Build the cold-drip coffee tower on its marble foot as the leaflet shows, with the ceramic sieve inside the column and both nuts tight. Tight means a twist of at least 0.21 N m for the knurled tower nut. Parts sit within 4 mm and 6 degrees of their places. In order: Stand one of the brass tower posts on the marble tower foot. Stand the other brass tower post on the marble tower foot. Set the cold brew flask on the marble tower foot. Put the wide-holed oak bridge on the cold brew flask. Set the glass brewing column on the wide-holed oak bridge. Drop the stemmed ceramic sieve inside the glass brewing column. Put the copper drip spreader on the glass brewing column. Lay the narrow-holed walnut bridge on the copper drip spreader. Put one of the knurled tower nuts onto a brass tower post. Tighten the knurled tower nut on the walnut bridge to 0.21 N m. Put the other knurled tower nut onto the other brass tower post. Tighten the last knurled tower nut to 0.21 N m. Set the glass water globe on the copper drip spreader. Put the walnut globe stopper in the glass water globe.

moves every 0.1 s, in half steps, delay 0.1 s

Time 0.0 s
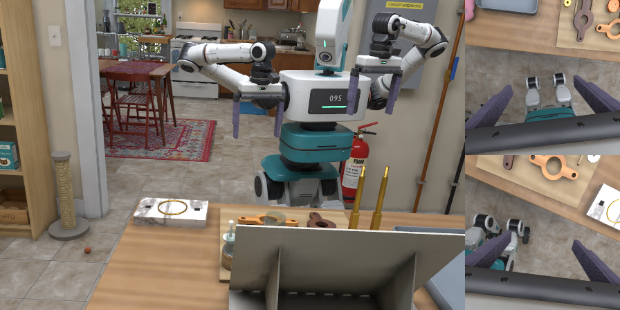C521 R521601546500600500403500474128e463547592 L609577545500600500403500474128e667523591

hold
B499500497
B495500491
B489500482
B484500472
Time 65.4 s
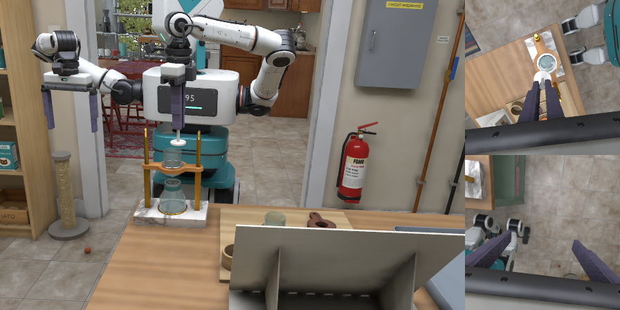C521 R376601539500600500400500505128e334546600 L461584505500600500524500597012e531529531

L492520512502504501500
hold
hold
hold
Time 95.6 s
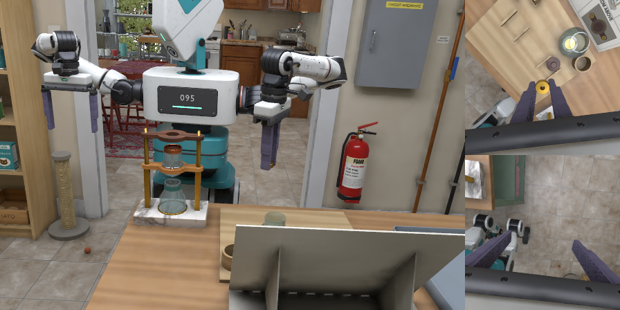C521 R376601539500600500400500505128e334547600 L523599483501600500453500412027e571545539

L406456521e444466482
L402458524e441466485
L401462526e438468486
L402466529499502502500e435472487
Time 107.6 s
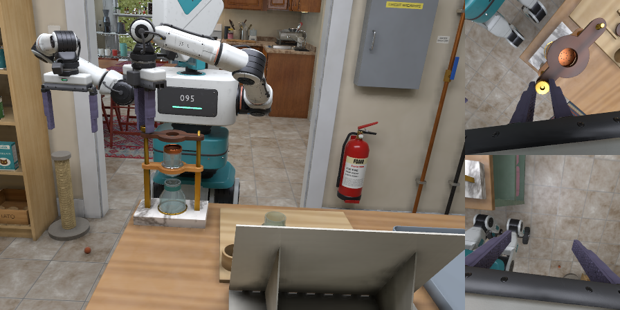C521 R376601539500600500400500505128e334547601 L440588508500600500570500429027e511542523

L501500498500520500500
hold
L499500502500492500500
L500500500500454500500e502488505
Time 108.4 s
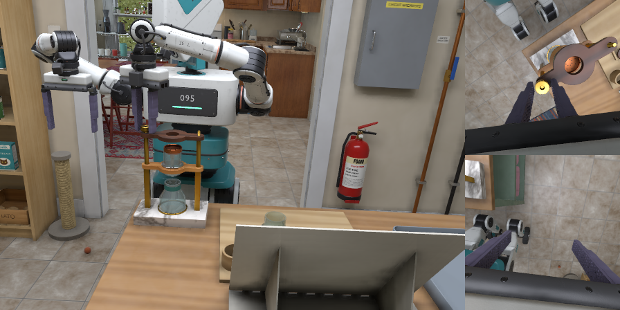C521 R376601539500600500400500505128e334547601 L440588508500600500595500469036e511541524

L500500500500392500500
L500500500500390500500e500478513
L500500500500390500500
L500500500500392500500e499478517
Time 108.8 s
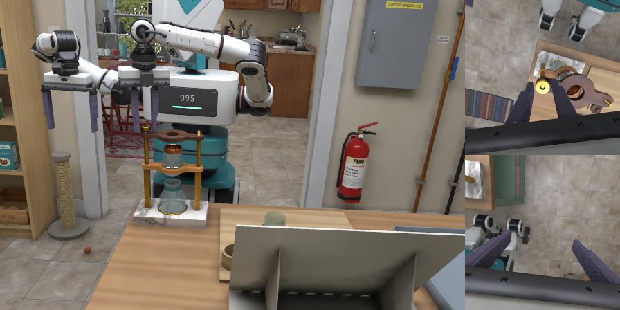C521 R376601539500600500400500505128e334547601 L440588508500600500586500550036e512536527

L500500500500400500500
L500498500500438500500
L500500500501478498500
hold
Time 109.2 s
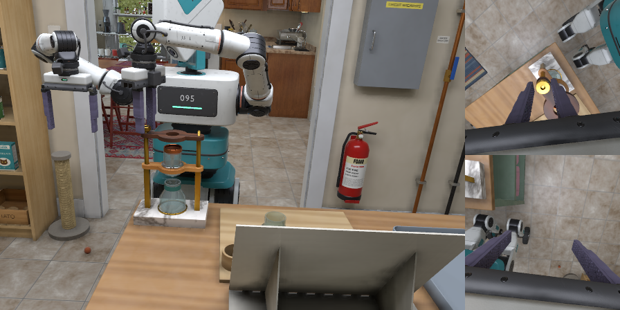C521 R376601539500600500400500505128e334547601 L440588508500600500544500590036e512533530

hold
L500500500500456500500e501486512
L500500500500408500500
L500500500500392500500e497476521
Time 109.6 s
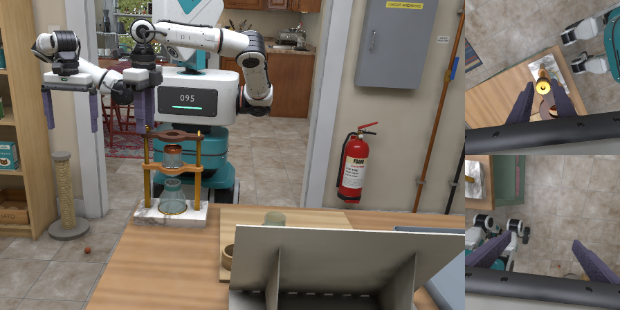C521 R376601539500600500400500505128e334547601 L440588508500600500521500598036e511531531

L500500500500392500500
L500500500500392500500e495478524
L500500500500392500500
L500498500500392500500e497492510
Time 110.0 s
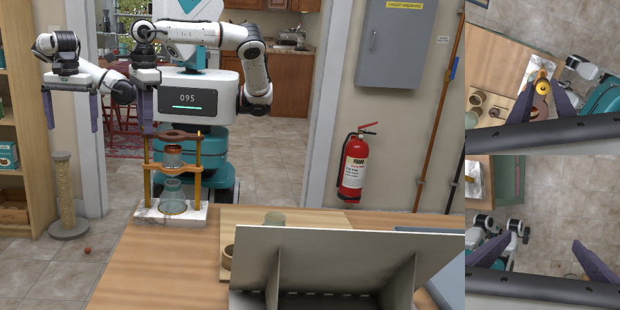C521 R376601539500600500400500505128e334547601 L440588508500600500442500581036e510526535

L500500500500392500500e501500498
L500500500500390500500e502504496
L500500500500390500500
L500500500500392500500e500500500
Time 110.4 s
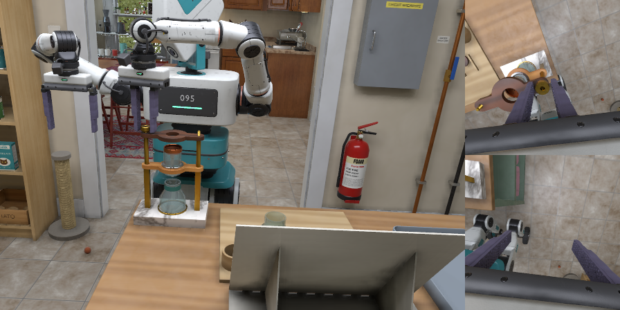C521 R376601539500600500400500505128e334547601 L440588508500600500401500511036e510526537

L500500500500392500500e501504494
L500500500500392500500
L500500500500392500500e500500500
L500500500500390500500
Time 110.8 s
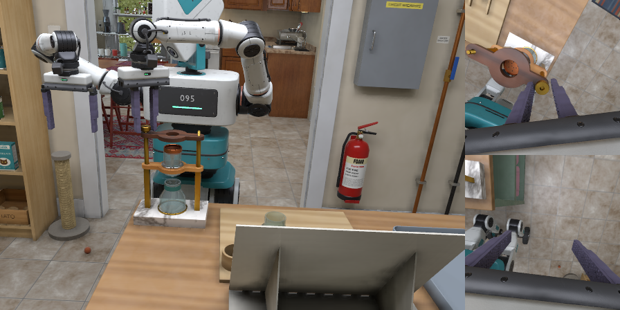C521 R376601539500600500400500505128e334547601 L440588508500600500432500426036e509525537

L501500498500398500500e500500500
L500500500500438500500
hold
L500500500500498500500
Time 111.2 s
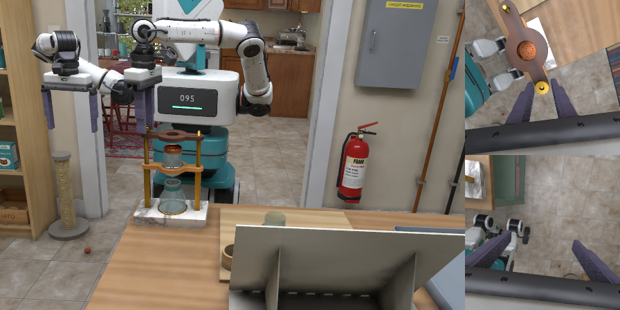C521 R376601539500600500400500505128e334547601 L440588508500600500475500403036e509525537

L500500500500500500480
hold
hold
hold
L500500500500504500500
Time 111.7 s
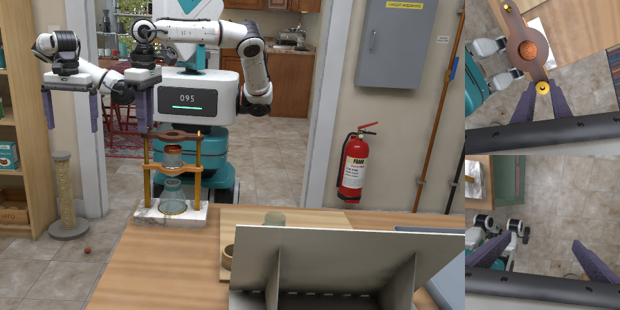C521 R376601539500600500400500505128e334547601 L440588508500600500475500403027e509525537

L500500500500516500500
L500502500500536500500
L500502500500568500500
L500502500500596500500e508518479
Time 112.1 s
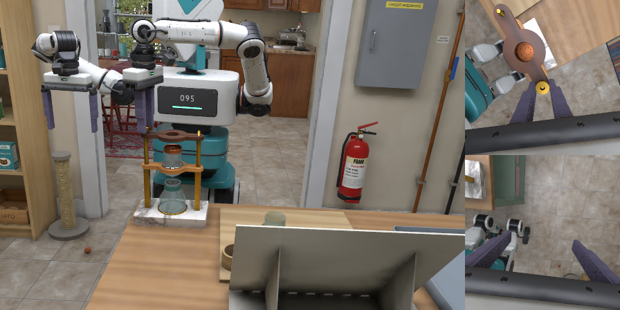C521 R376601539500600500400500505128e334547601 L440588508500600500462500408027e510526536

L500502500502606501500
L500502500502608501500
L500502500500608500500e502522481
L500502500500608500500
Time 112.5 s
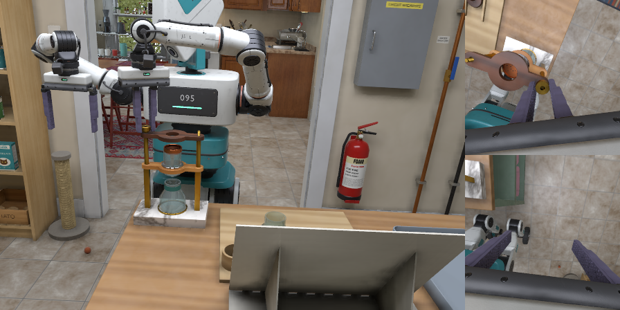C521 R376601539500600500400500505128e334547601 L440588508500600500408500461027e511531531

L500502500500608500500e501522483
L500502500500610500500
L500502500500610500500e499522484
L501502498500608500500
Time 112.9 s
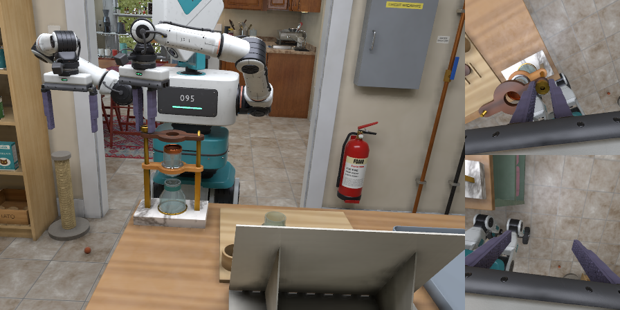C521 R376601539500600500400500505128e334547601 L440588508500600500409500542027e512536527

L501502498500608500500e498520486
L500502500500608500500
L500502500500608500500e496518489
L500502500500610500500
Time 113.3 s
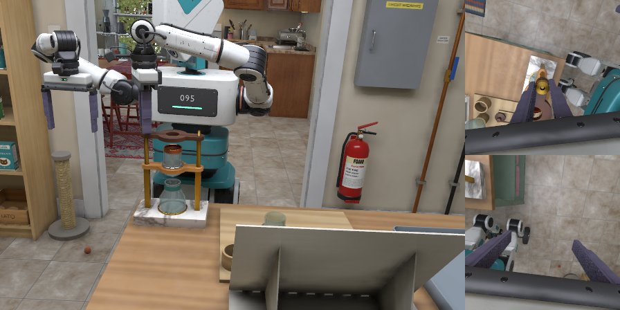C521 R376601539500600500400500505128e334547601 L440588508500600500480500598027e511541523

L500502500500610500500e498502499
L500502500500608500500
L500502500500608500500e499504497
L500502500500610500500e499496502
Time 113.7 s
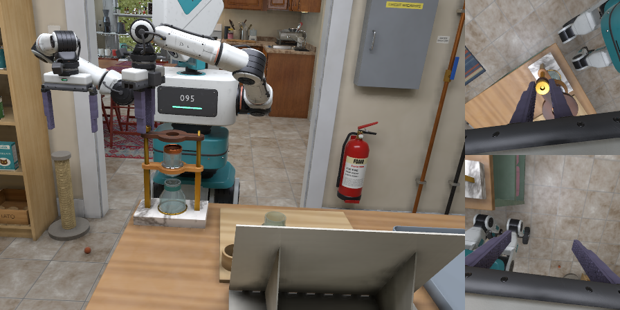C521 R376601539500600500400500505128e334547601 L440588508500600500551500586027e511543523

L500502500500610500500
L500500500500608500500e499498502
L500500500500608500500e501494503
L500500500500610500500e499496502
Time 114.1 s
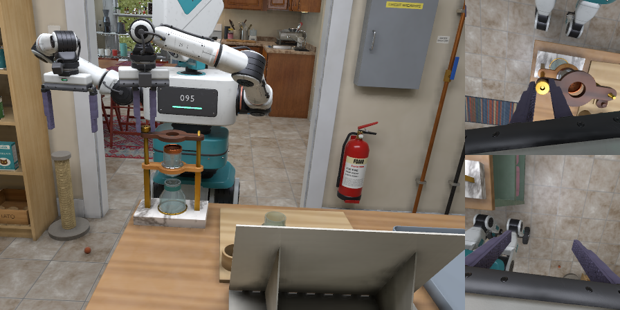C521 R376601539500600500400500505128e334547601 L440588508500600500600500510027e511542523

L500500500500610500500e502498501
L500500500500600500510
L500500500500562500509
L500500500500522500500
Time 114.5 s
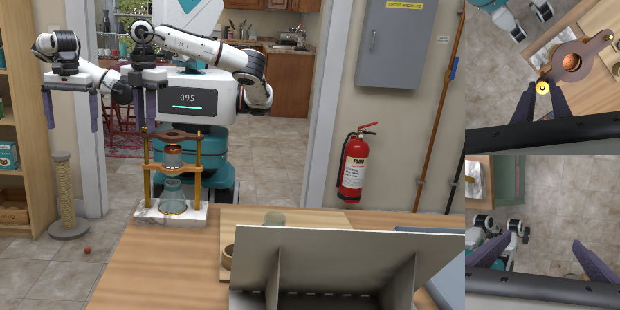C521 R376601539500600500400500505128e334547600 L440589508500600500579500438027e510544522

hold
hold
hold
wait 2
L500500500500454500500e503488508
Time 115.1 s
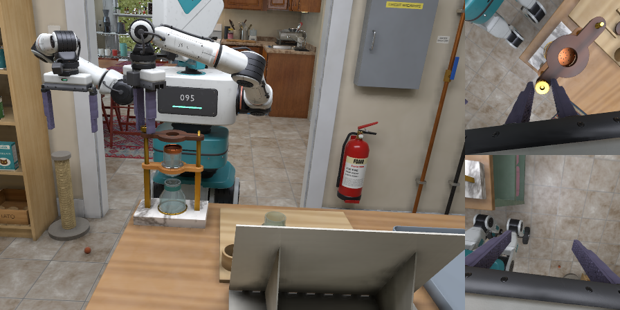C521 R376601539500600500400500505128e334547600 L440589508500600500576500435036e511544522

L500500500500408500500
L500500500500392500500e503480512
L500500500500390500500
L500500500500390500500e503478512
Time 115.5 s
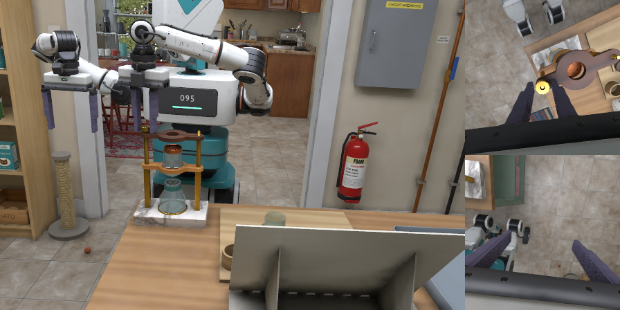C521 R376601539500600500400500505128e334547601 L440589508500600500600500495036e511540525

L500500500500392500500
L500500500500392500500e499478515
L500500500500392500500
L500498500500392500500e499476517
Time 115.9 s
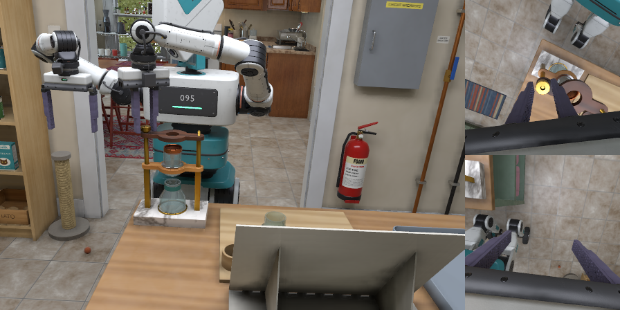C521 R376601539500600500400500505128e334547601 L440589508500600500577500563036e512536527

L500500500501392498500
L500500500500392500500e496478518
L500500500500392500500
L500500500500390500500e494476522
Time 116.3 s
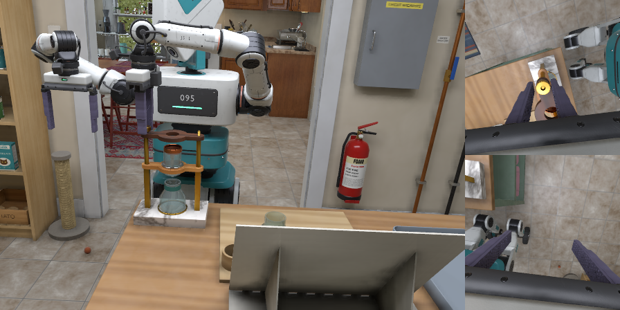C521 R376601539500600500400500505128e334547601 L440589508500600500495500600036e511530532

L500500500500390500500
L499498502500392500500e492478525
L500500500500392500500e495488515
L500500500500392500500
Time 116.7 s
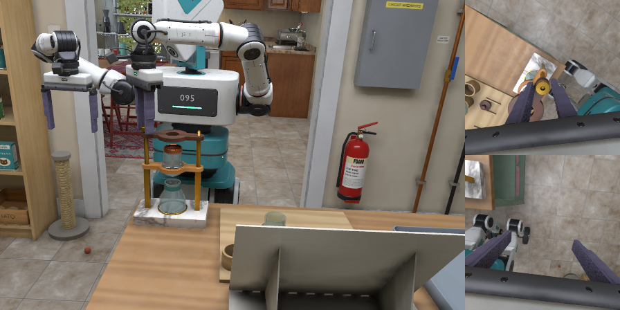C521 R376601539500600500400500505128e334547601 L440589508500600500429500571036e510526536

L500500500500392500500e499498502
L500500500500392500500e503504495
L500500500500392500500
L500500500500390500500e500498500
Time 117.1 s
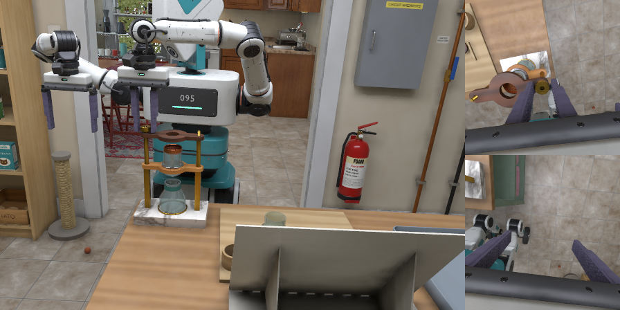C521 R376601539500600500400500505128e334547601 L440588508500600500400500495036e510526537

L500500500500390500500e503506495
L500500500500392500500
L500500500500400500500e500500500
L500500500500438500500
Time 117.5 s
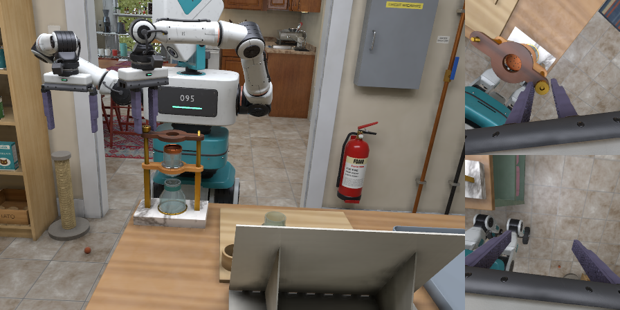C521 R376601539500600500400500505128e334547601 L440589508500600500437500422036e509525537

L501500498500478500500
L500500500
L499500502500500500480
hold
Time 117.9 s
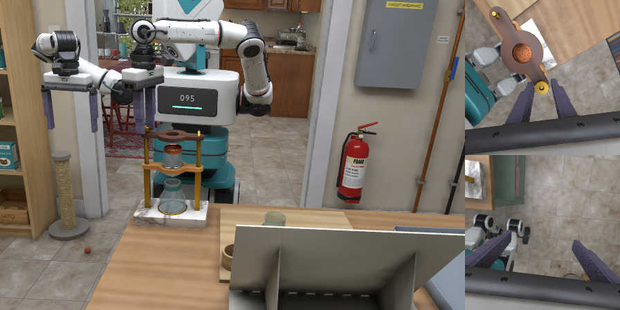C521 R376601539500600500400500505128e334547601 L440588508500600500461500408036e509525537

hold
hold
L501500498500504500500
L501502498500518500500
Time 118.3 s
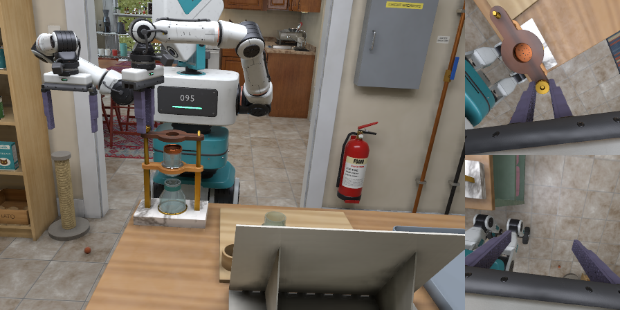C521 R376601539500600500400500505128e334547601 L440588508500600500461500408027e509526537

L500502500500536500500
L500502500500564500500
L500502500500588500500e509516482
L500502500500596500500
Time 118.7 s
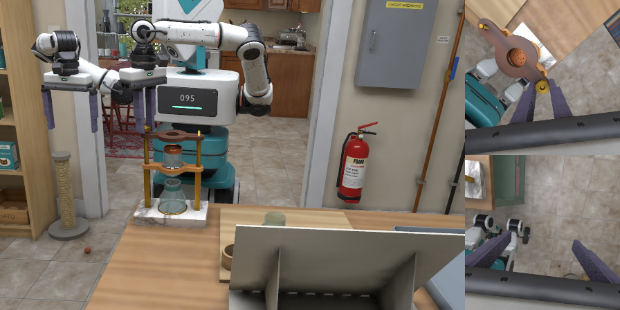C521 R376601539500600500400500505128e334547601 L440589508501600500437500423027e510528534

L500502500500598500500
L500502500502600501500e506522483
L501502498502600501500
L500502500500598500500
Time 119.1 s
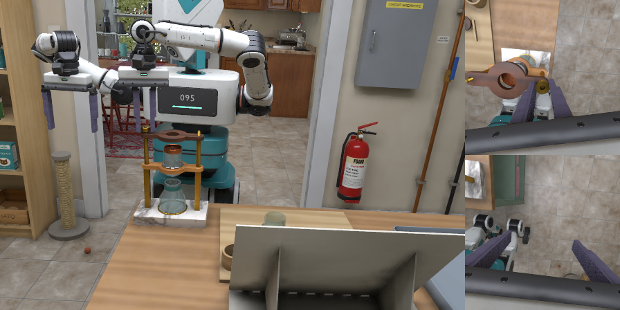C521 R376601539500600500400500505128e334547601 L440589508500600500401500487027e511532530

L500502500500598500500e501518485
L500502500500600500500
L500502500500600500500
L500502500500598500500e499518488
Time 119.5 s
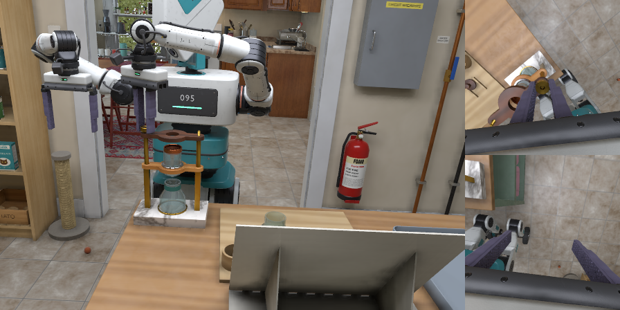C521 R376601539500600500400500505128e334547601 L440589508500600500419500559027e512536527

L500502500500598500500
L500502500500598500500
L500502500500598500500e496516489
L500502500500600500500
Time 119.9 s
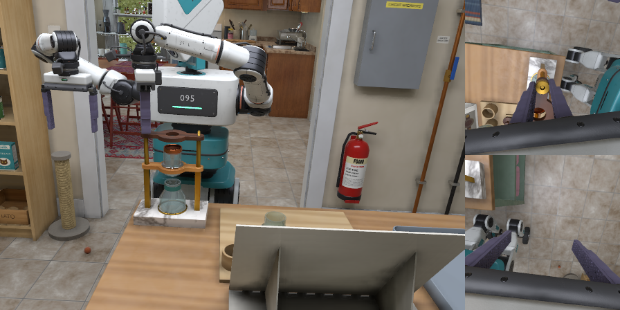C521 R376601539500600500400500505128e334547601 L440589508500600500482500598027e511541524

L500502500500600500500e496504498
L498502499500598500500e498496504
L500502500500598500500
L500502500500600500500e500498500
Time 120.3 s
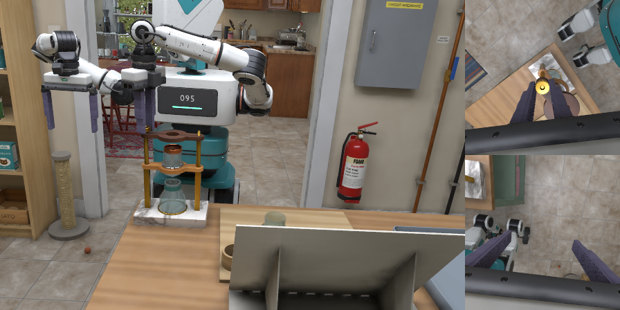C521 R376601539500600500400500505128e334547601 L440589508500600500562500578027e511543523

L500502500500592500500
L500500500500556500500e500500500
L500500500500522500500
hold
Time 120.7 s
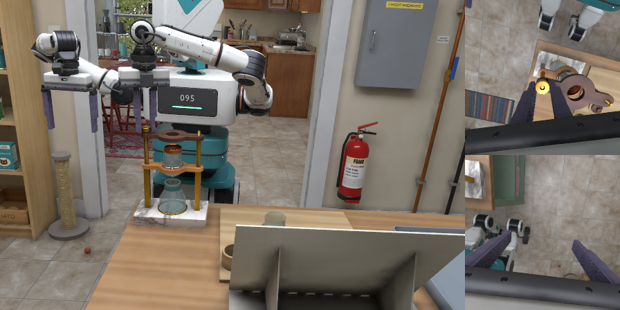C521 R376601539500600500400500505128e334547601 L440589508500600500593500537027e511543523

hold
L500500500500502500515
hold
hold
hold
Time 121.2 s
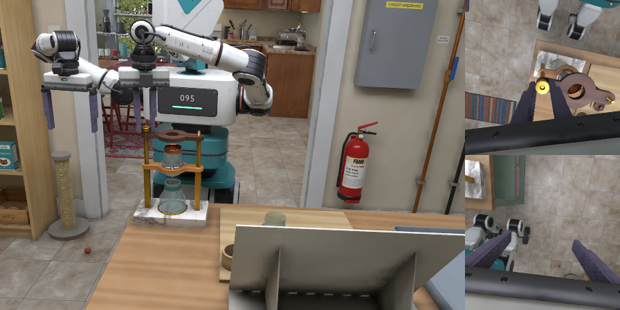C521 R376601539500600500400500505128e334547601 L440589508500600500594500535027e511542523

hold
hold
L500478500
L500460500500498500500e491472518
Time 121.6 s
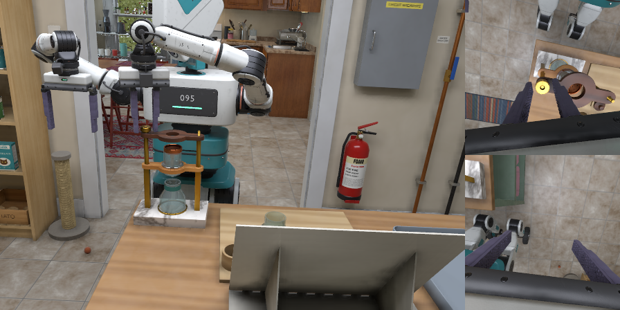C521 R376601539500600500400500505128e334547601 L441588508500600500594500535042e511543523

L504462497500490500500e493464523
L508474493500480500500e501476516
L519484484500470500500e511488505
L532492475500466500500e522494500
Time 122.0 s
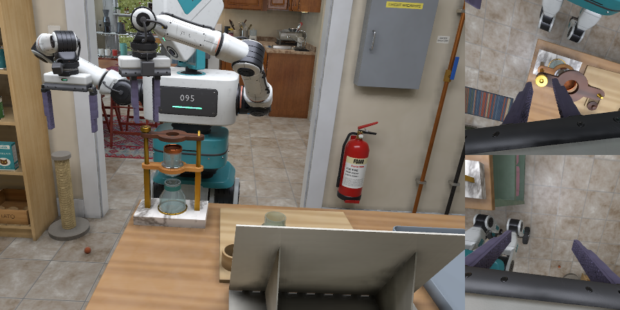C521 R376601539500600500400500505128e334547601 L442581507500600500589500545042e510537527

L544498468502464501500
L553502463502464501500
L563506461500464500500
L571508458500464500500
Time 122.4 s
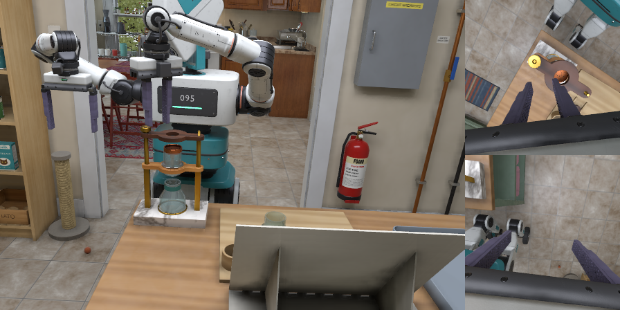C521 R376601539500600500400500505128e334547601 L452581499499600501574500568042e517537526

L575510458500464500500e559504497
L579514460500466500500e560504500
L583516462500466500500e561506502
L585518461500464500500e561512502
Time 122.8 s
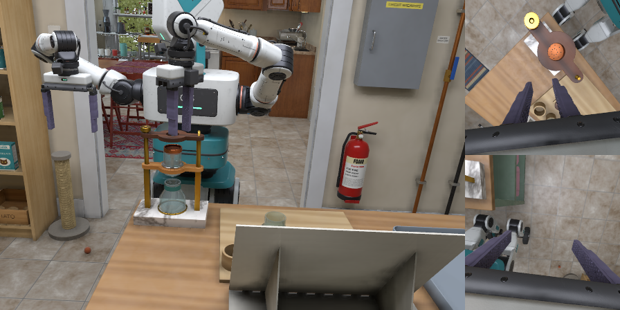C521 R376601539500600500400500505128e334547601 L469583490498600501553500585042e531538525

L586520464500464500500e562514505
L589524467501464498500e560514509
L588526469501464498500e559516511
L590528470500464500510e558518512
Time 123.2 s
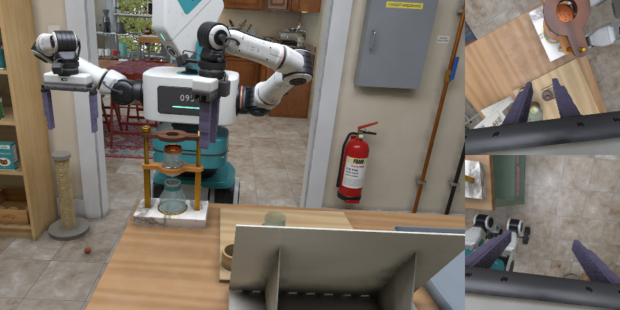C521 R376601539500600500400500505128e334547601 L491589481498600500523500597042e548542526

L591530472500464500500e557518516
L589530476500464500500
L588530478500466500500
L590532479501466498500
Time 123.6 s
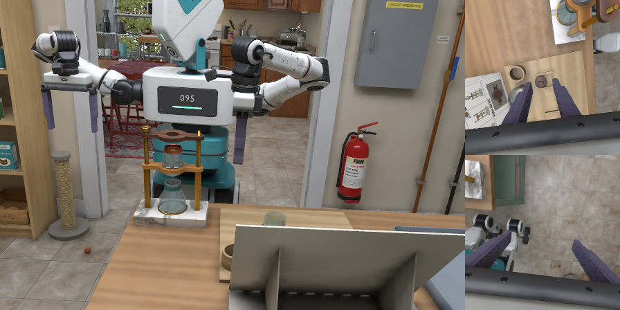C521 R376601539500600500400500505128e334547601 L508595476497600500499500600052e558546529

L591534481501464498500e543518521
L587536484500464500500e542516523
L587536486498464499500
L587538486499464497500
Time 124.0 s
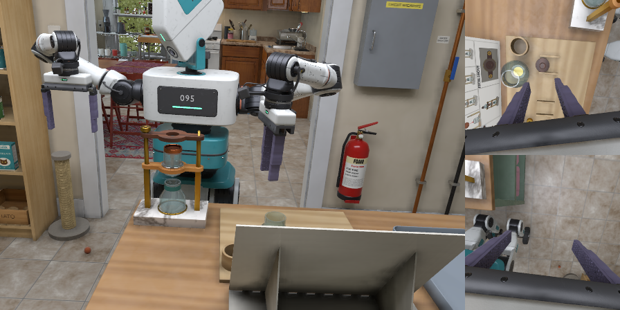C521 R376601539500600500400500505128e334547601 L528602471497600500472500596052e568550533

L584538487501464498500
L583538489500464500500
L582540490498464499500e529520518
L581540492498466499500e525518517
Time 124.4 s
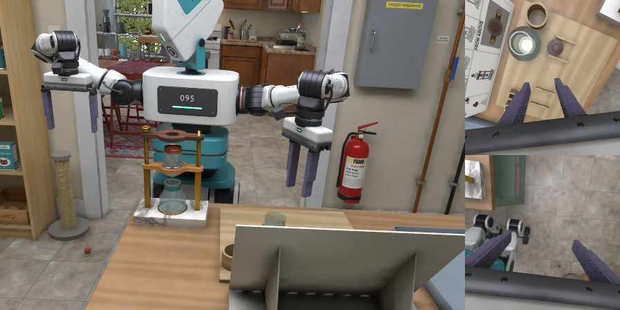C521 R376601539500600500400500505128e334547601 L547611469498600499446500584052e576556537

L579540491500466500500e520516514
L576540494501464498500
L571540494499464497500
L570540493499464497500
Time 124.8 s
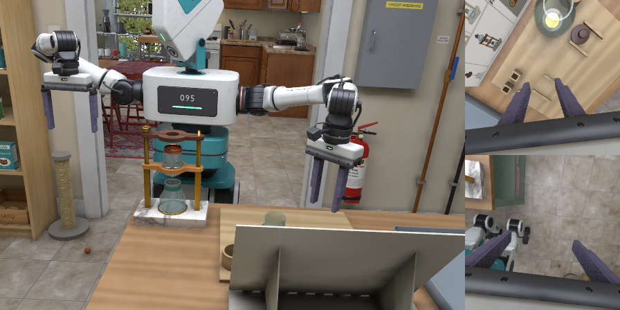C521 R376601539500600500400500505128e334547601 L564620467499600499425500567052e581560540

L565538493500464500500
L560536495500464500500
L555536495501464498500
L549534495501464498500
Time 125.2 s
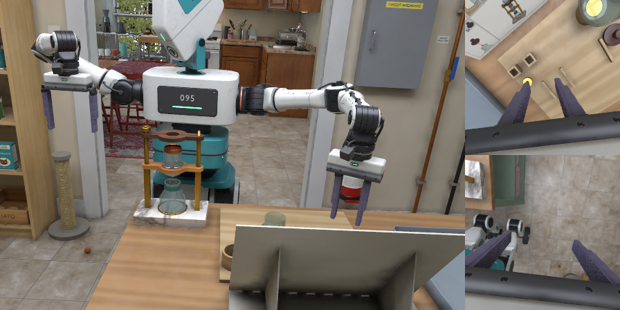C521 R376601539500600500400500505128e334547601 L578629465499600499410500543052e583565541

L541530493501464498500
L536526495501464498500e495506493
L526522497500466500500e496502494
L517518497500468500500
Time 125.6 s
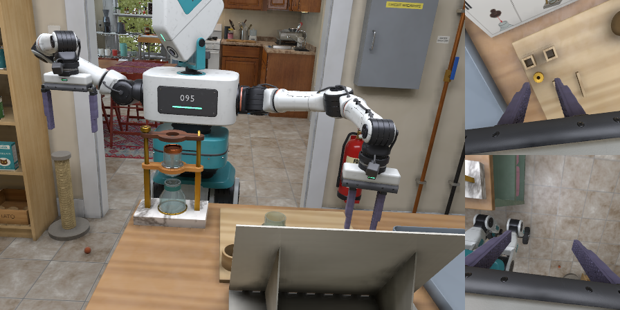C521 R376601539500600500400500505128e334547601 L588636464500600500401500513052e582567539

L508520497501476498500
L503520499501484498500
L502512501
hold
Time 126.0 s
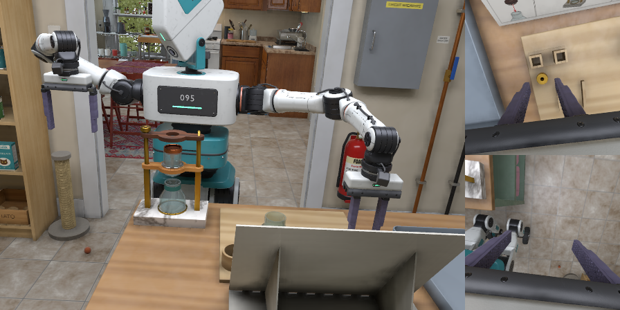C521 R376601539500600500400500505128e334547601 L589639464500600500400500500052e582569538

hold
hold
L501514498
L501530498
L499540497
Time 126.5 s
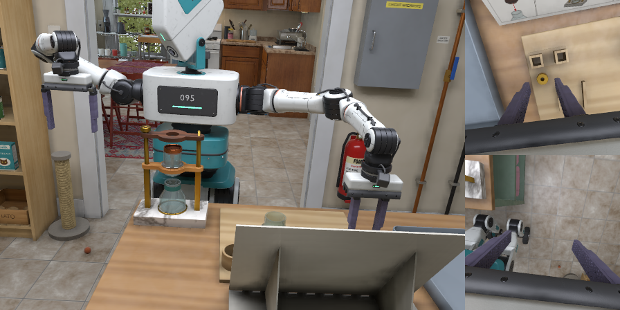C521 R376601539500600500400500505128e334547600 L589641464500600500400500500052e582569538

L498542499
L500538500
L502530501
L500516500
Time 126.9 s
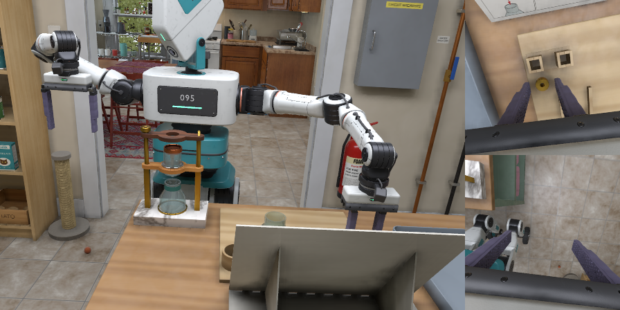C521 R376601539500600500400500505128e334547601 L589649464500600500400500500052e582573538

L500506500
hold
L500500500500500500464
hold
hold
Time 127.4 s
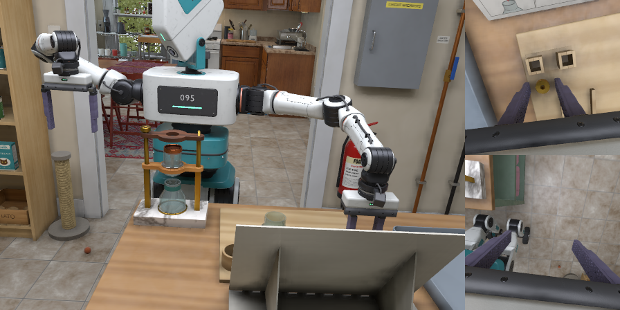C521 R376601539500600500400500505128e334547601 L589652464500600500400500500052e582574538

hold
L500502500
hold
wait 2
L500480500
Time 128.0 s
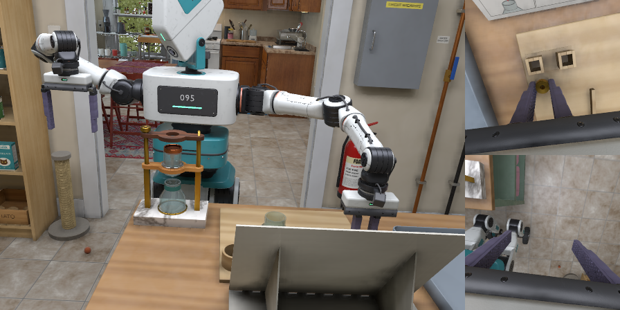C521 R376601539500600500400500505128e334547601 L589652464500600500400500500027e582574538

L495460502500496500500
L469446509500488500500e507468514
L444442520500480500500
L428438525500476500500
